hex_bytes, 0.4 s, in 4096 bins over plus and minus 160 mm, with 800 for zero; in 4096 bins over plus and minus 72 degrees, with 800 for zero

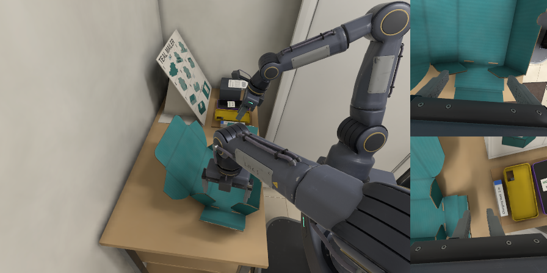R 139 540 682, -31 95 9, 25 -1 97, 30. L 62 575 348, 0 100 0, 96 0 -26, 110. Base. Camera 680, 0 70 72, 100 0 0

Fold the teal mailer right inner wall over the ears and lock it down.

71889C9EC80198880CBB37D87B28B880080080022E800800800
